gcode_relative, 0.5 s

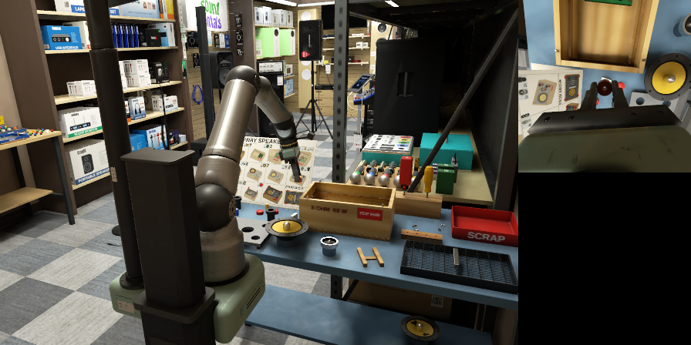R 653 -7 178, 5 -22 -97, -98 -21 0, 26. Base. Camera -688 -463 655, 86 40 -31, 40 -91 -4

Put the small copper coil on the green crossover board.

G91 G1 X20.8 Y-121.3 Z-6.0 A0.1 B-0.1 C7.2 S0.0
